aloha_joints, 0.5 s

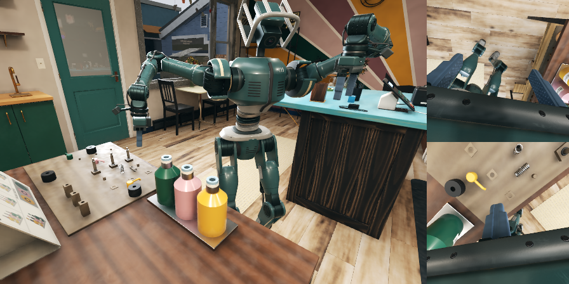R joints 69 133 -90 122 88 -67 -105, 139 -568 968, 1 -11 -99, -99 -10 0, 0. L joints 128 38 -101 103 -58 95 -88, 401 142 1194, 0 0 -100, 47 -88 0, 110. Torso joints 434. Base. Camera 984 -482 1307, -89 25 -38, 26 97 2
[2.229, 0.655, -1.768, 1.804, -1.021, 1.667, -1.532, 1.00, 1.207, 2.325, -1.577, 2.130, 1.532, -1.176, -1.841, 0.00, 0.434, 0.000, 0.000, 0.000]

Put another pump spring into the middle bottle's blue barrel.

[2.229, 0.655, -1.768, 1.803, -1.021, 1.667, -1.532, 1.00, 1.212, 2.309, -1.598, 2.054, 1.621, -1.199, -1.344, 0.33, 0.434, 0.000, 0.000, 0.000]
